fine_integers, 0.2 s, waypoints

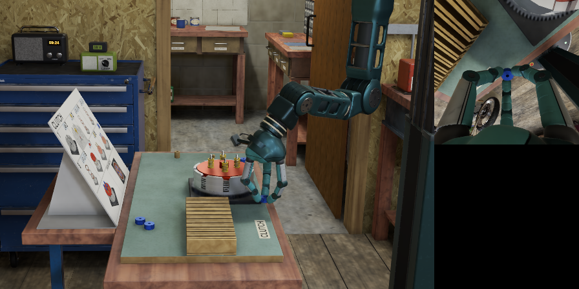R 346 226 66, 0 1 -100, -93 -36 -1, 17, tips 0 -16 152, 16 9 152, -15 9 152. Base. Camera 440 1655 597, 1 -96 -27, -100 -2 2
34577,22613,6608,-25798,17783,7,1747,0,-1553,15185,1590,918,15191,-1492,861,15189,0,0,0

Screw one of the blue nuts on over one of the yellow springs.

36089,19115,10398,-24889,19034,-2,274,0,-603,14714,334,222,14502,-243,170,14498,-17,0,-1
